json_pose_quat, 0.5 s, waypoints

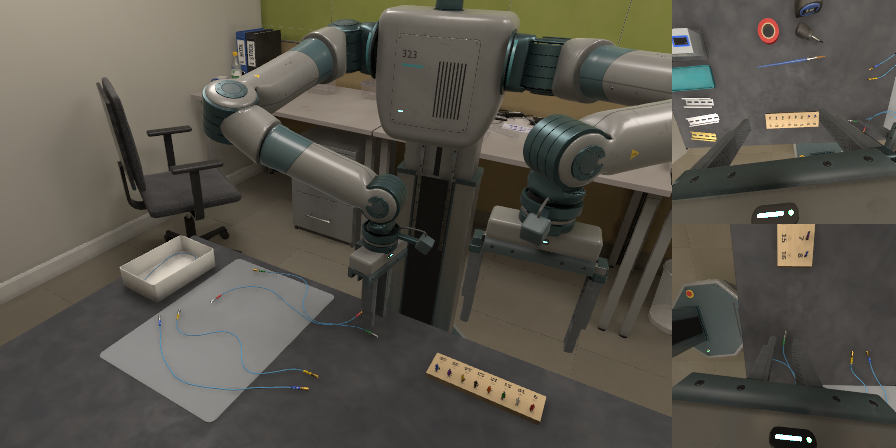R 513 31 50, 0 0 -100, 97 -24 0, 30. L 640 281 221, 0 0 -100, 0 -100 0, 128. Camera 1211 253 659, -80 -36 -49, -42 91 2
{"right": {"position": [0.513, 0.031, 0.050], "rotation": [0.001, 0.787, 0.618, -0.002], "gripper": 0.030}, "left": {"position": [0.640, 0.281, 0.221], "rotation": [0.002, 1.000, 0.000, 0.000], "gripper": 0.128}}

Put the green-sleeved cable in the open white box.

{"right": {"position": [0.513, 0.029, 0.050], "rotation": [0.001, 0.786, 0.618, -0.002]}, "left": {"rotation": [0.001, 1.000, -0.001, 0.000]}}
